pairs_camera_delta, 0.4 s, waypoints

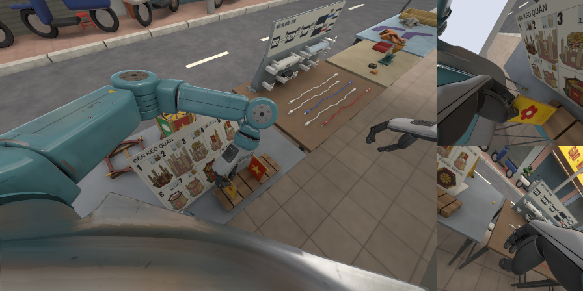R 540 -5 497, 1 53 85, -36 -79 50, 21, tips 15 29 124, 24 65 125, 6 65 125. L 30 103 445, 14 69 71, 80 -50 32, 0, tips 15 -40 124, 23 -56 125, 7 -55 125. Base. Head 15 56. Camera 647, 0 -56 -83

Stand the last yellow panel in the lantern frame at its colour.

R: position x=+0 y=+0 z=+0 grip=+1 thumb thumb_x=+0 thumb_y=+0 thumb_z=+0 index index_x=+0 index_y=+0 index_z=+0 middle middle_x=+0 middle_y=+0 middle_z=+0 | L: position x=+0 y=-2 z=-4 rotation rx=-0.1 ry=-0.1 rz=+0.1 grip=-1 thumb thumb_x=+0 thumb_y=-5 thumb_z=-2 index index_x=-1 index_y=+3 index_z=-1 middle middle_x=+0 middle_y=+3 middle_z=-2 | base forward=+0 left=+0 turn_left=+0.0 | head pan=-0.1 tilt=+0.0
